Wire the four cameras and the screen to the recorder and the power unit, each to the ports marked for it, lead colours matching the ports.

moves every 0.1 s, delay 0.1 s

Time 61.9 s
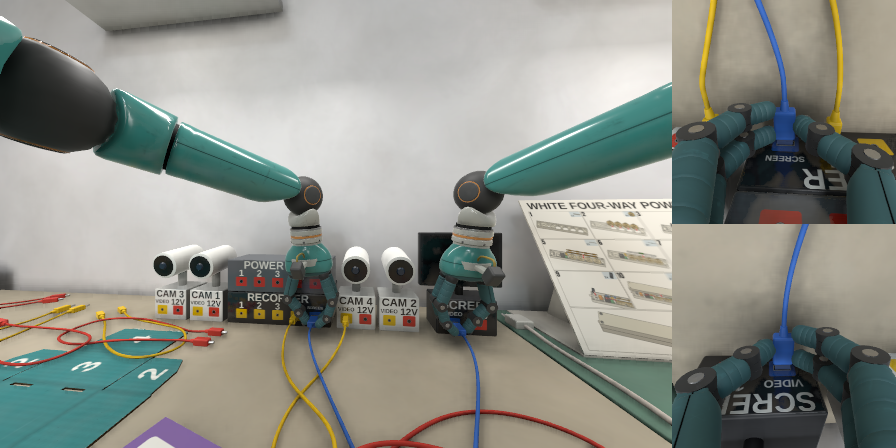C501 R559545349494599512400494500012t500484645i512514646m488513646e598467280 L492543357507599511401505516012t500515645i512485646m488487646e435470300 E507500

R501501508t500519491i500485494m500484493 L501501508
R500501502500500500500 L500501502500500500500
hold
R501501502
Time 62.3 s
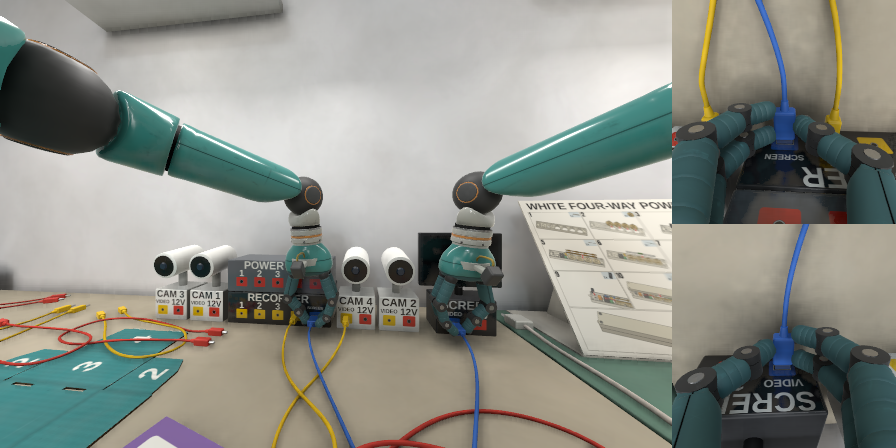C501 R558545349494599511400494500012t500485645i512514646m488513646e598467280 L492543358507599510401505516012t500515645i512485646m488487646e436470300 E507500

R501500503501500500500
hold
hold
R501500507501501500500 L501501506501500499500
R502500510502501500500t500526486i500479490m500478490 L502501510502499499500t500474486i500521490m500521490
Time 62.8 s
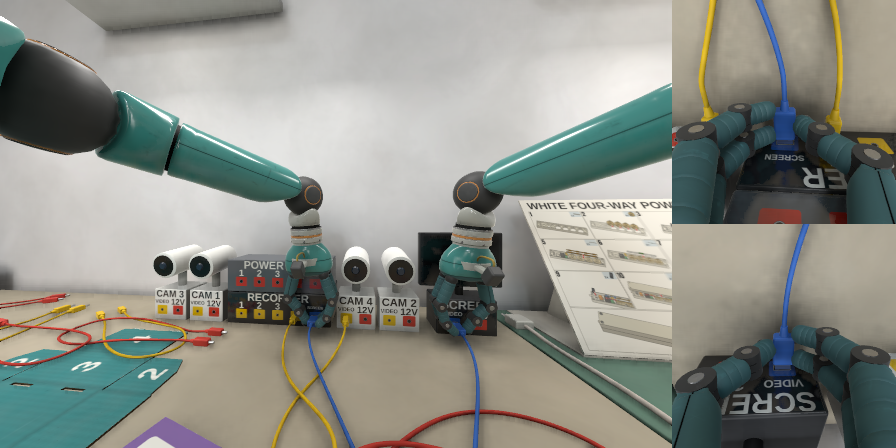C501 R559545349494599511400494500012t500485645i512514646m488513646e598467280 L492543357507599510401505516012t500515645i512485646m488487646e436470300 E507500

R503500514t500528485i500478489m500477489 L502501513t500473485i500522490m500522489
R503501517i500477489 L502502515t500472485m500523489
R503500517t500528484 L502501517t500472484
R503501518 L502501517
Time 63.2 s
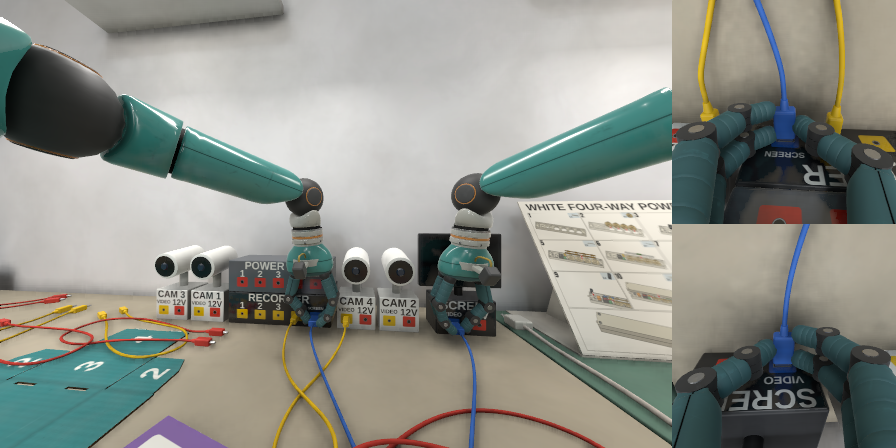C500 R559545352495599512400494500011t500485644i512514646m488513646e596469282 L492543360507599511401505515012t500515644i512486645m488487646e438472301 E507500

hold
R502501514
R502501511 L502501512
R501501507 L501501508
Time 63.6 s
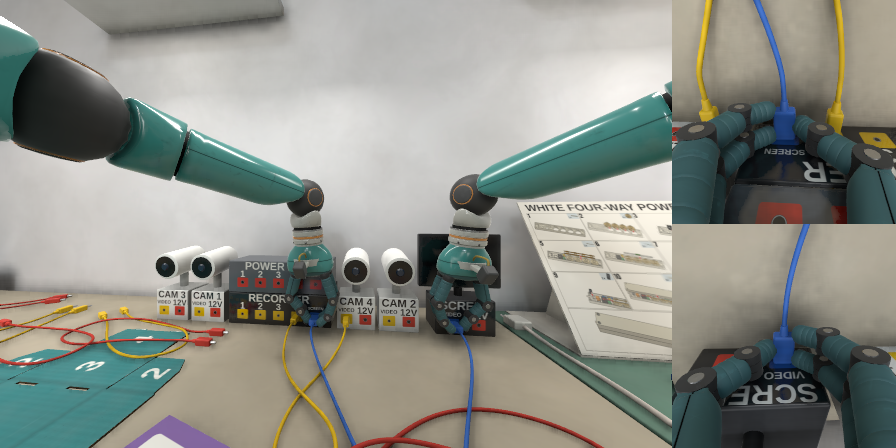C500 R559545352495599511400495500011t500485644i512514646m488513646e596469283 L492543360507599510401505516012t500515644i512486645m488487646e439472302 E507500

R501501505 L501501506
R501501504 L501501505
L501501505
hold
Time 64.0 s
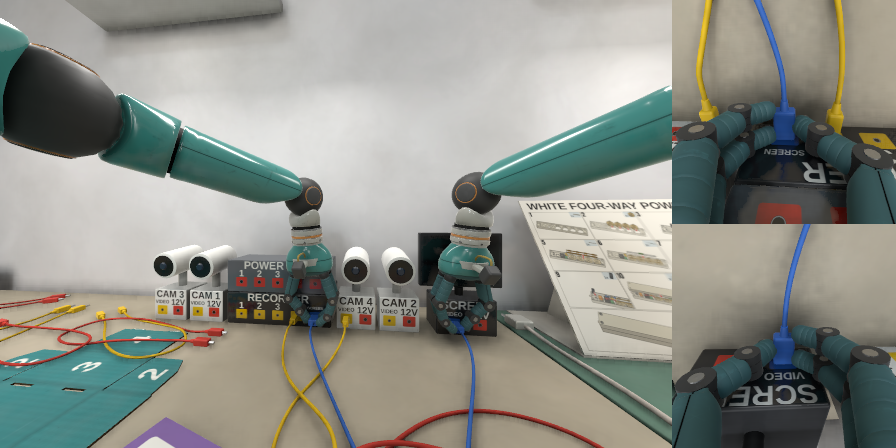C501 R559545351494599512400494500011t500485644i512514646m488513646e597468281 L492543359507599511401506515012t500515644i512486645m488487646e437471301 E507500

hold
R501501504t500515494i500488496m500487495 L501501504t500485494i500511496m500512496
R501499503t500499500i500499500m500499500 L501500503t500501500i500501500m500501500
R500495499501499500500t500498500i500501500m500501500 L500495499501499500500t500502500i500499500m500499500
R498489495501497500500t500498500i500503500m500503500 L498489495500496500500t500502500i500497500m500497500
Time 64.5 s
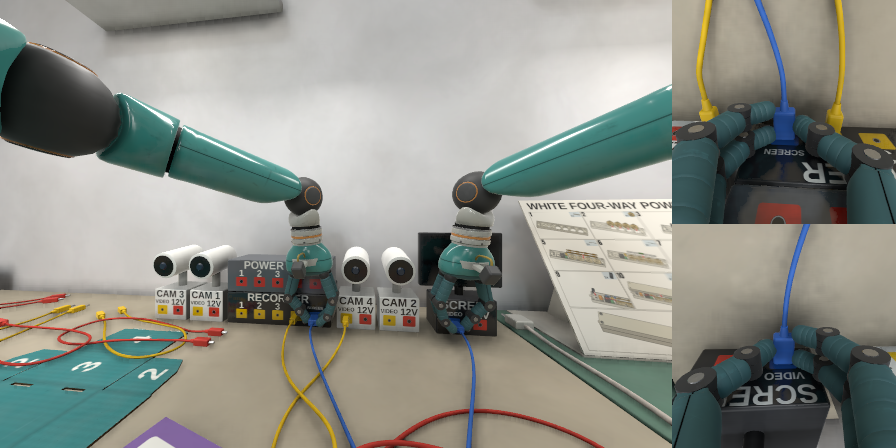C501 R559545351494599513400494500014t500484645i512515646m488514647e598467280 L492543359507599512401506515014t500517645i512485646m488487646e435470300 E507500

R492481488500490500500t500498499i500504499m500504499 L495481486500488500500t500502500i500496500m500496500
R485478481500482499500t500497500i500504500m500506500e506484494 L493477477500480500500m500495500e482476495
R480479478500475499500t500496500i500504500m500505500e504485495 L490479473499473500500t500503500i500497500m500495500e482474493
R476480478499469499500t500497501i500503501m500504500e502488496 L488481473499468501500t500503500i500498500m500496500
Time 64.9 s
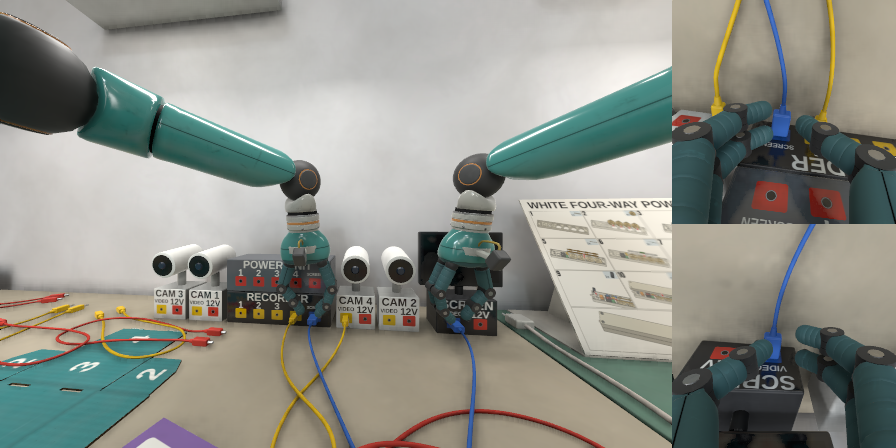C501 R555538346493599513401495485019t500481644i512518646m488517646e600463278 L490536353506599513400506498020t500519645i512482646m488483646e430464298 E507500

R474483478499466499500t500497501m500502500e499492499 L487483473499465501500i500498500
R475487479499466499500e497495501 L487486474499464500500t500502501
R475487481500467499500e495495502 L488486476499464500500
R474488481500466499500e492496504 L488488476499465500500
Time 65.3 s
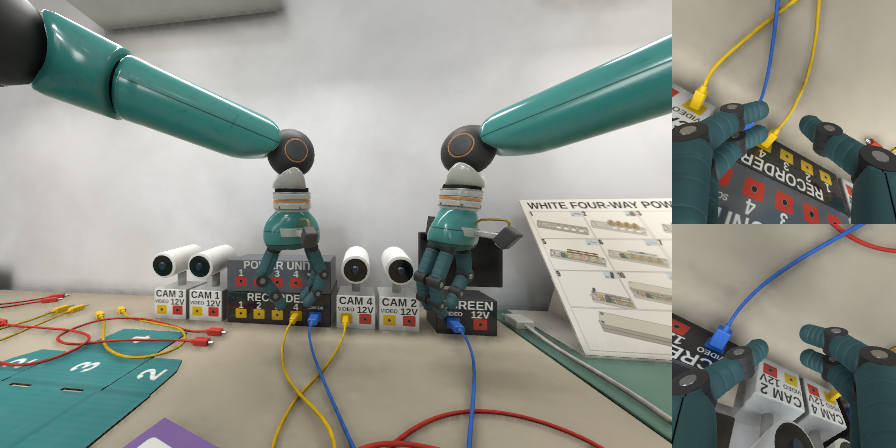C501 R543530335489599506424496435026t500478645i512521647m488521646e600458277 L484528339498599513418506443026t500522645i512479646m488479647e422452294 E507500

R474489482500466499500e490497505 L488489476499465500500
R474491482500467499500e489498505 L488490477499464500500
R474491483500466499500e487498506 L488491478499464500500i500499501
R474492483500466499500e485498507 L488492478499464499500
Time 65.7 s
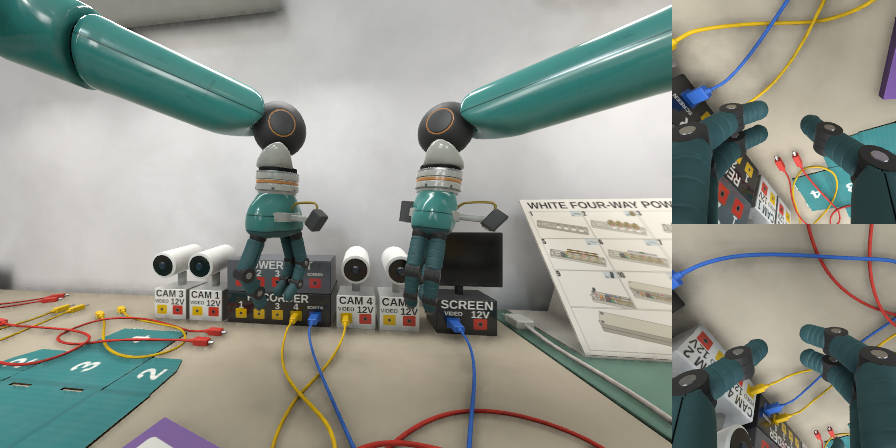C501 R533525327489599502460497408026t500478645i512521647m488521646e597457279 L479524330493599510453506412027t500523646i512479646m488479647e419448291 E507500

R475493483500467498500e484498507 L488492478499465499500
R474491483501466499500e484498506 L488491478499465500500
R474493483500466499500e483499506 L488492478499464500500
R475494484500467499500e481499507 L488493479500464499500
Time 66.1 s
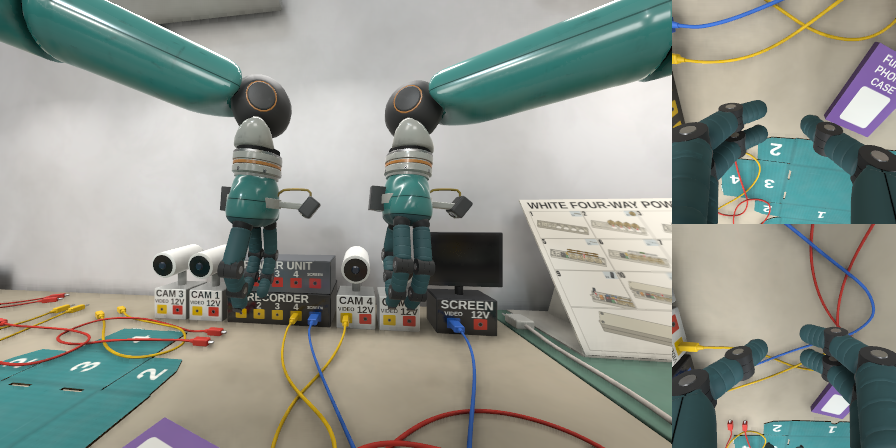C501 R522522319491600497512498401026t500478645i512521647m488521646e590456282 L474520320491600504505504400027t500523646i512478647m488479647e414443287 E507500

R475494484501467499500e482499506 L487494479500465499500
R475493484501467499500e481498505 L488494480499466499500
R479494487501473500500e483498504 L490494483499472500500
R485497491500481500500 L493496487500479500500
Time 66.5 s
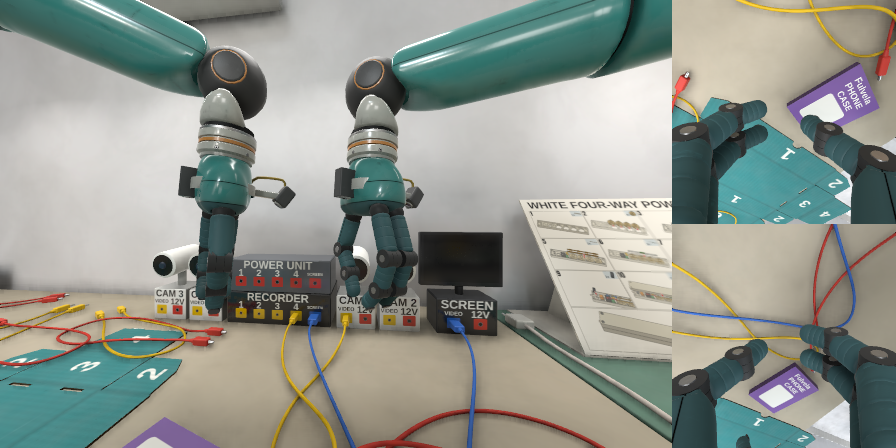C501 R509518311496600494563498423026t500478645i512521647m488521646e580455284 L468517309493600498560503420027t500523646i512478647m488479647e406439281 E507500

R492498495500489500500 L497498494500488500500
L499500499
hold
L500500500
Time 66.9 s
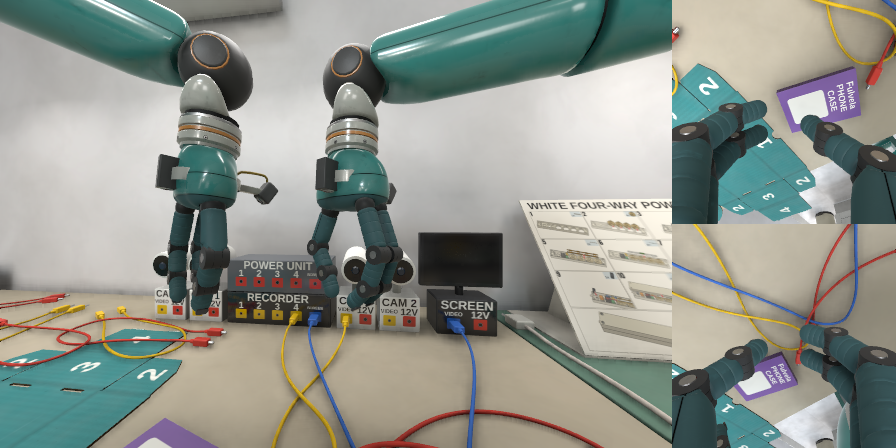C501 R507518309497600493573498432026t500478645i512521647m488521646e578455285 L467516306493600497571503430027t500523646i512478647m488479647e405439280 E507500

B498500500
B490499500
B476497501
B463496502
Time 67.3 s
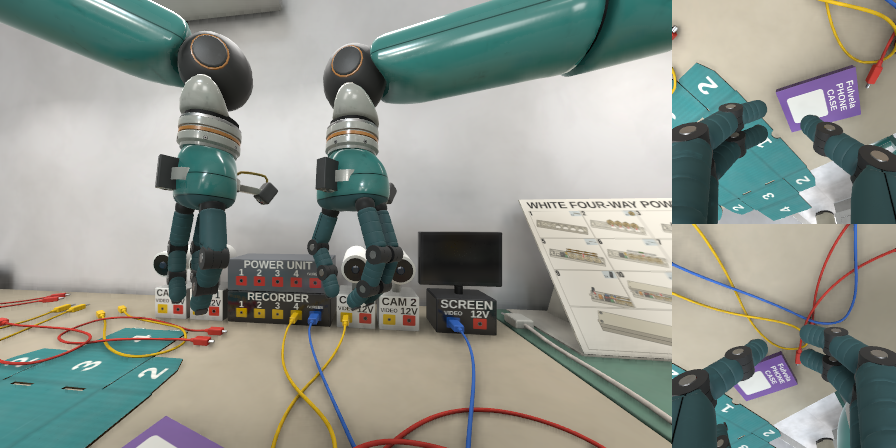C501 R507518309497600493573498432026t500478645i512521647m488521646e578455282 L467516306493600496571502430027t500523646i512478647m488479647e405439277 E507500

B459495502
B466496501
B482498501
hold
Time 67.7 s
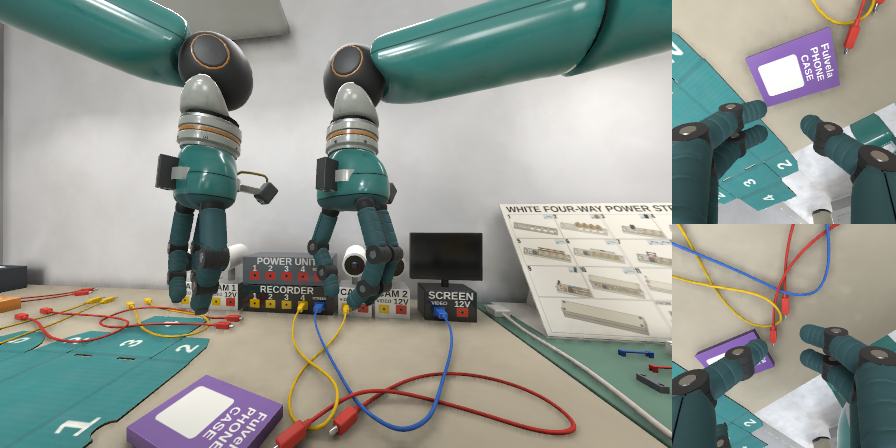C500 R507517309497600494573498432026t500478645i512521647m488521646e578456286 L467516306493600497571503430027t500523646i512478647m488479647e405439281 E507500

hold
hold
hold
hold
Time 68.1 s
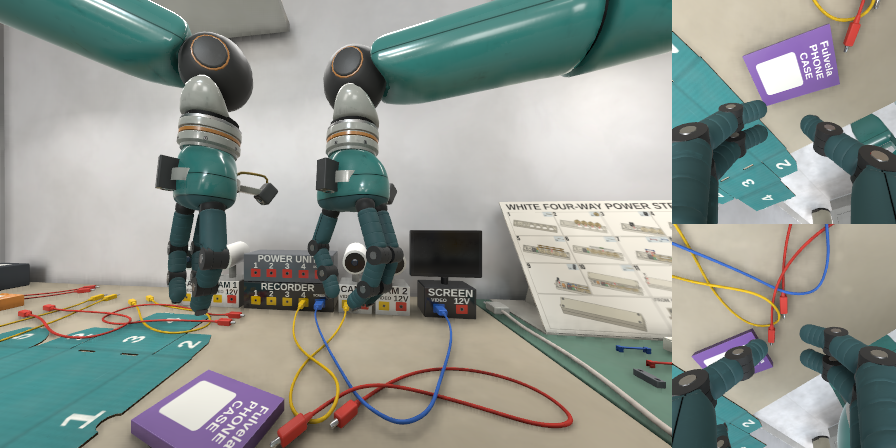C501 R507518309497600493573498432026t500478645i512521647m488521646e578455284 L467516306493600497571503430027t500523646i512478647m488479647e405439280 E507500

hold
hold
R507500500 L508504495500496500500t500499500i500501500
R516499498500501500500 L518509489501492499500t500491497i500507498m500506498
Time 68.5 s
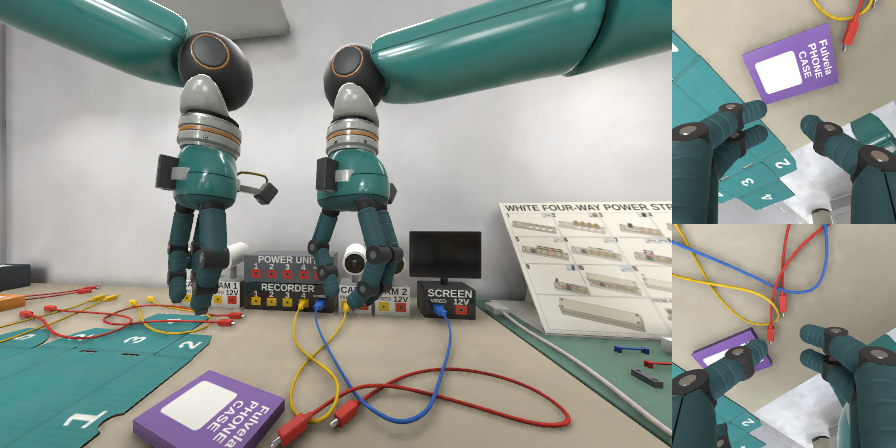C501 R507518309497600493573498432026t500478645i512521647m488521646e578455285 L467516306493600497571503430027t500523646i512478647m488479647e405439280 E507500

R524500497 L526515485501489499500t500497500i500503500m500503500
R528501497500501500500 L530520482501486500500t500491497i500508498m500507498
R529501498 L531525481501486500500t500502501i500500501m500500501
R528500497499501500500e524497490 L530528482501487499500m500499501e530505515
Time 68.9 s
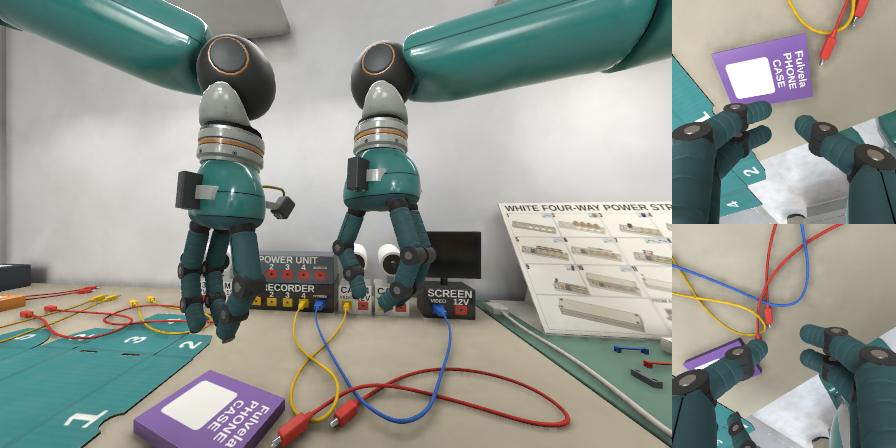C501 R518518308496600494572498431026t500478645i512521647m488521646e590456282 L479524299494600497583503445015t500516644i512484646m488484645e416440287 E507500

R529500497 L526533484501488499500i500497501
R528500497500501500500 L521535487501490499500
R524500498500501500500 L515533491501493499500
R518500498 L508527495501496499500
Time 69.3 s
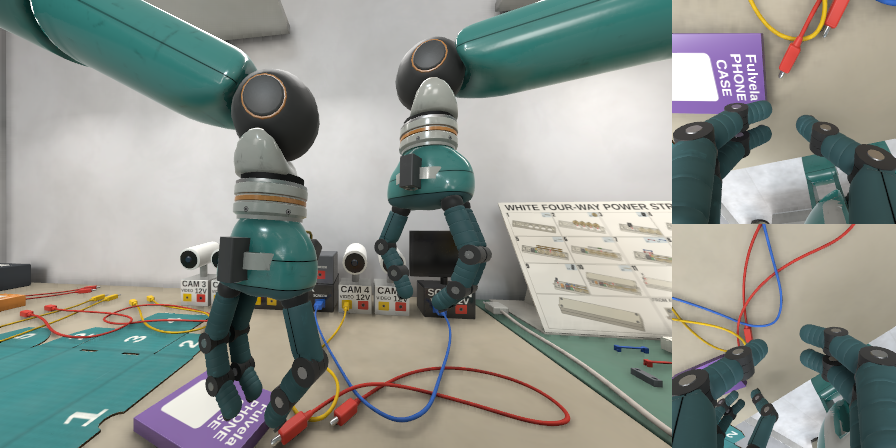C501 R529517307496600493571498430026t500478645i512521647m488521646e598455278 L489536294495600497591503458020t500519645i512482647m488482647e426444292 E507500

R513500499499501499500 L503520497
R508500499 L501513499
R504500499 L500507500
hold
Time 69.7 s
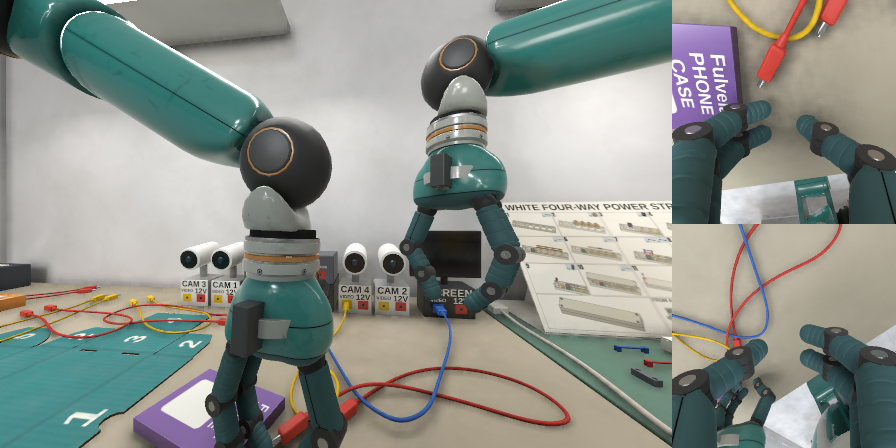C501 R535517307497600492570497429026t500478645i512521647m488521646e603456275 L492546292496600498592502461021t500519645i512481647m488482647e430449295 E507500

hold
hold
L497500502500499500500
L495500503
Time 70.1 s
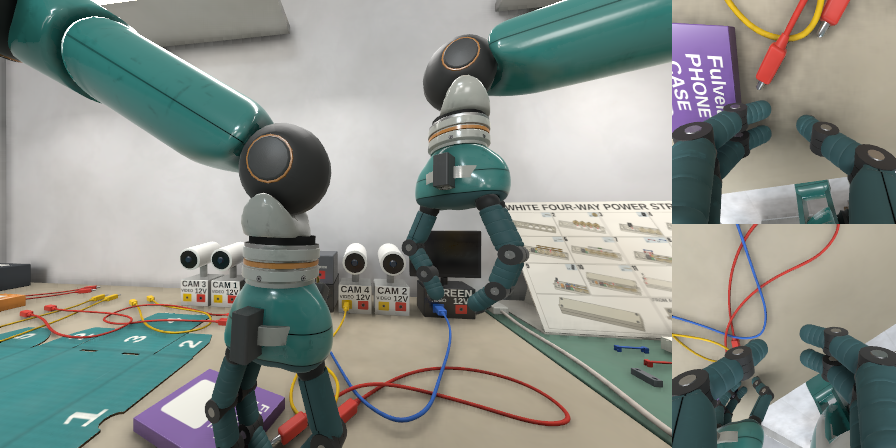C501 R535517307497600492570497429026t500478645i512521647m488521646e603456275 L491546292496600498592502462021t500519645i512481647m488482647e429450295 E507500

L492500503
L490500504
L491500504e494496497
L494498503e497495497
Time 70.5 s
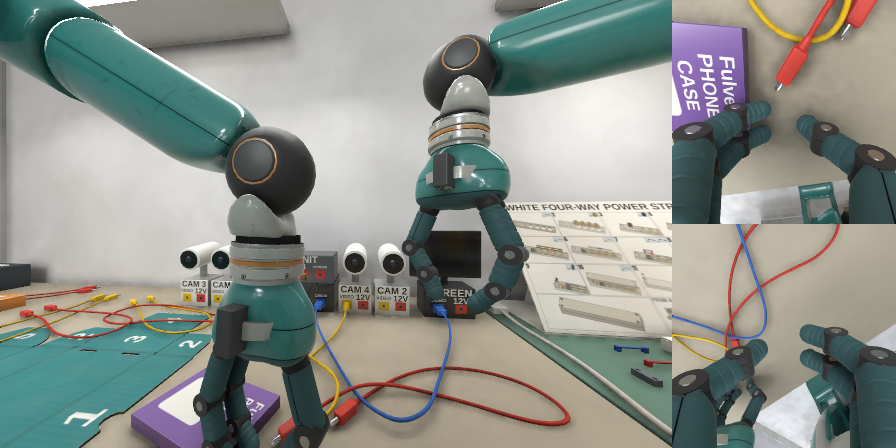C501 R535517307497600492570497429026t500478645i512521647m488521646e603456275 L487546294496600498593502462020t500519645i512482647m488482647e426449294 E507500

L499491502500502500500
L503482502500503500500
L507469505499508501500
L509461509498514501500
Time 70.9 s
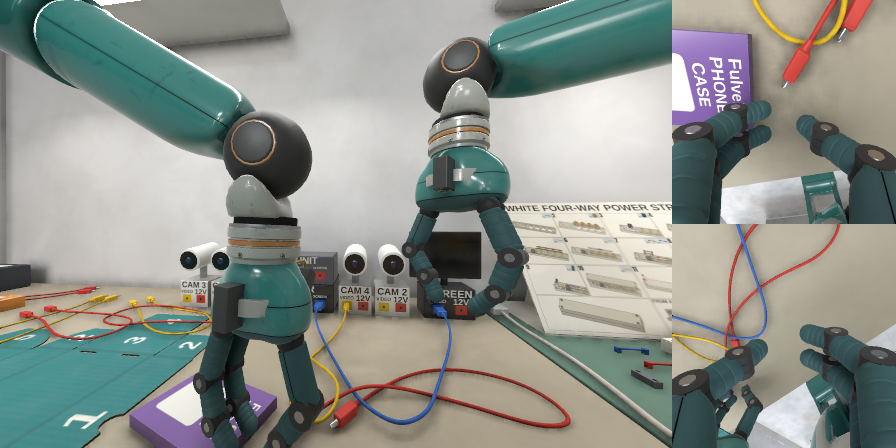C501 R535518307497600492570497429026t500478645i512521647m488521646e603456275 L488539295496600498590503456020t500519645i512481647m488482647e425445292 E507500

L510462511498517501500
L509467511499517501500
L508470512499517501500
L508472512498516501500
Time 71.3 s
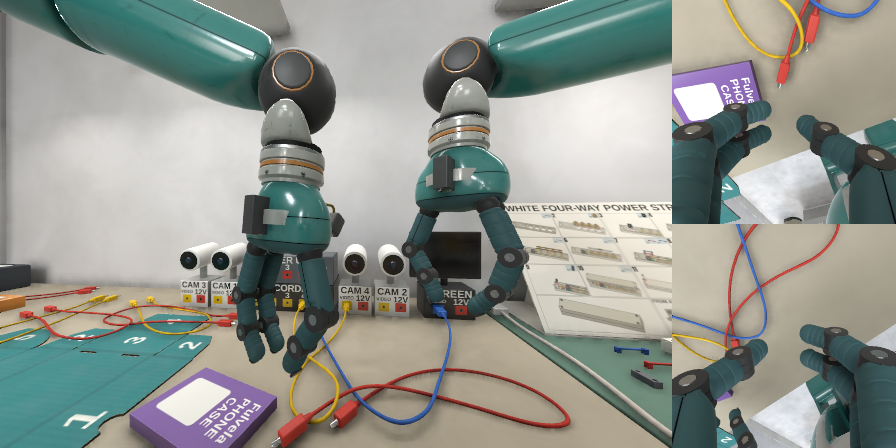C501 R535518307497600492570497429026t500478645i512521647m488521646e603456275 L492523301494600497575503434020t500519645i512481647m488482647e426440290 E507500

L506479509499514501500
L505485507499510500500
L502491504500505500500
L501497502500502500500
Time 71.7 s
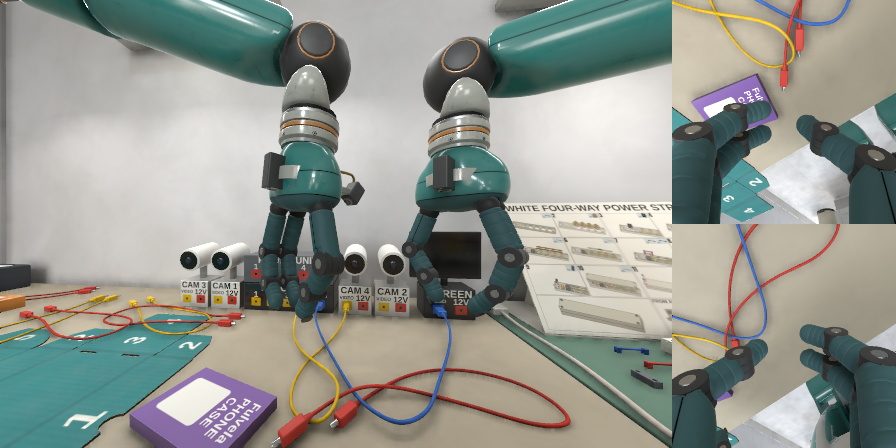C501 R535518307497600492570497429026t500478645i512521647m488521646e603456275 L494516304493600497564502424020t500519645i512481647m488482647e428439290 E507500

hold
hold
L499514500e503503502
L499529500e504509505
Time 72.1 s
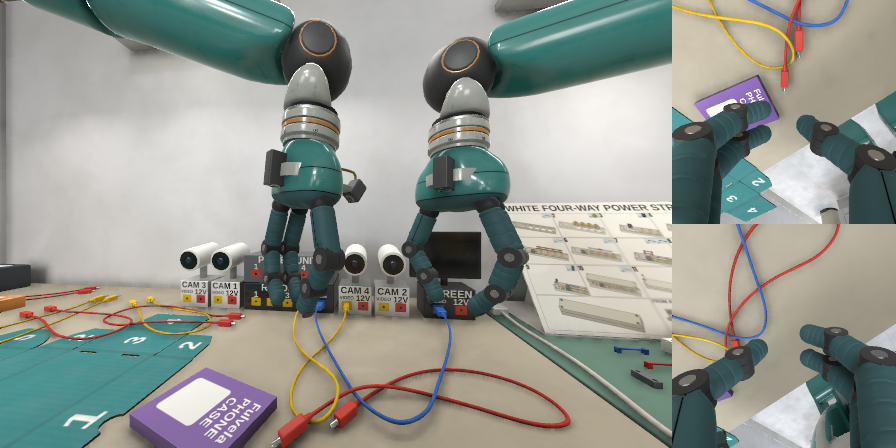C501 R535518307497600492570497429026t500478645i512521647m488521646e603456275 L494518304492600497564502423020t500519645i512481647m488482647e428439291 E507500

L499542500500499500500
L500548501
L499546500
L500538500501500500500
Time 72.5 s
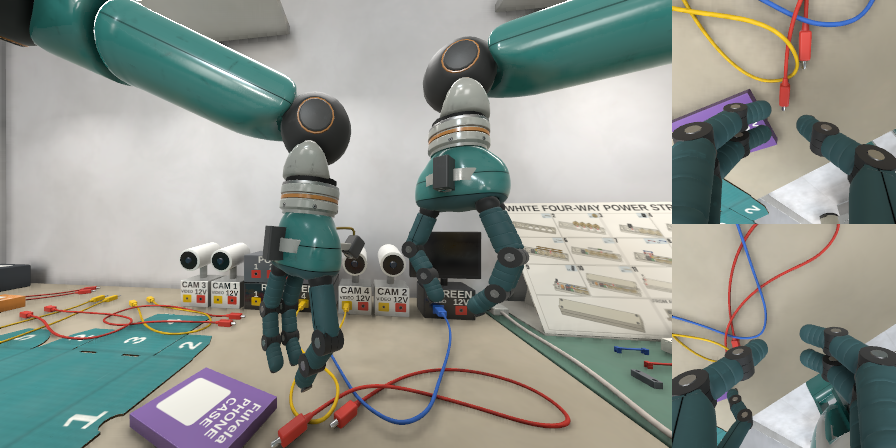C501 R535518307497600492570497429026t500478645i512521647m488521646e603456275 L494537304492600496565502424020t500519645i512481647m488482647e431449295 E507500

L500528500
R500500500 L500519500e505508503
L500511500
L500506500
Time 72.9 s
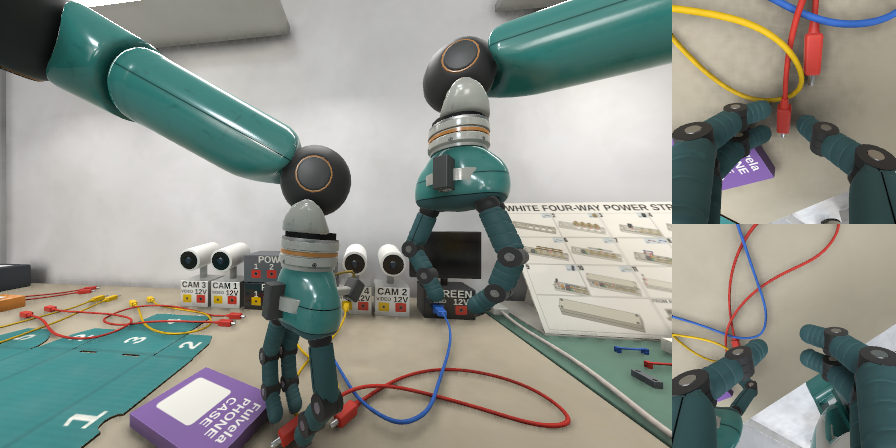C501 R535518307497600492570497429026t500478645i512521647m488521646e603456275 L494546304492600497565503424020t500519645i512481647m488482647e433453297 E507500

L500503500
hold
hold
L500500500502500496500t500503500i500497501m500497500
L499497500505500492500i500496501
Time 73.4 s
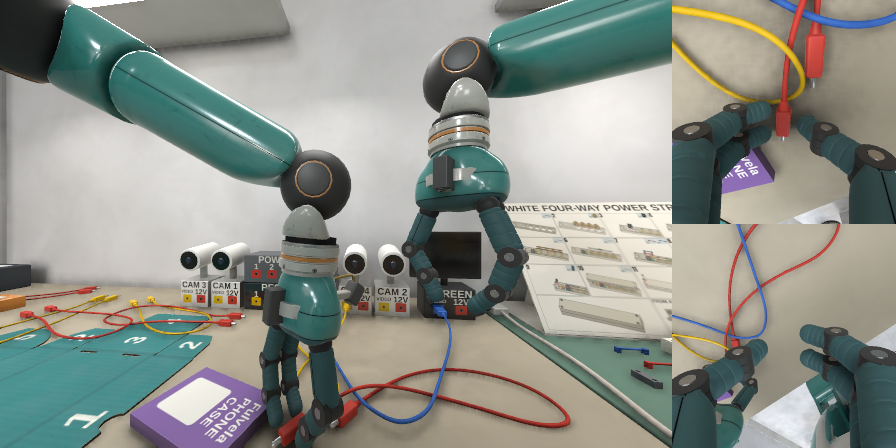C501 R535518307497600492570497429026t500478645i512521647m488521646e603456275 L494547304493600498565503424020t500519645i512482646m488482647e432453297 E507500

L499497501507500491500
L499498501507500492500i500498500
L499500500504500495500
L500502500i500501500
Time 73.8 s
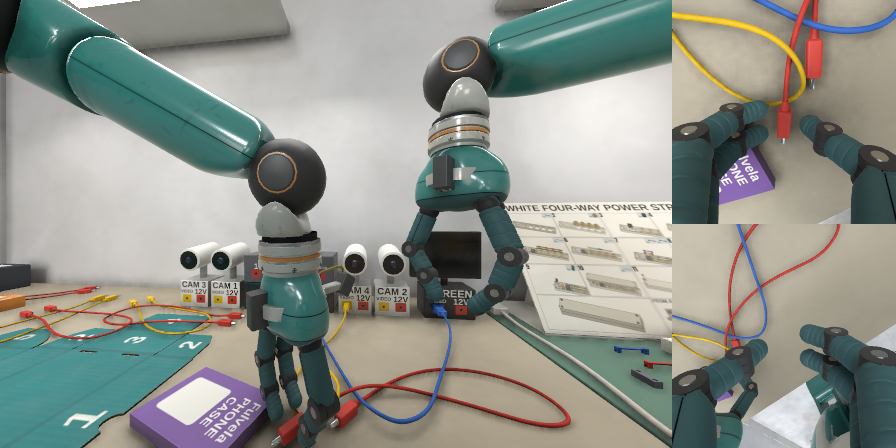C501 R535518307497600492570497429026t500478645i512521647m488521646e603456275 L494546305505600508565503424026t500522645i512478647m488479647e425452295 E507500

hold
hold
hold
Rt500502500i500498500m500499500 Lt500496500i500506500m500505500
Rt500509497i500493498m500494498
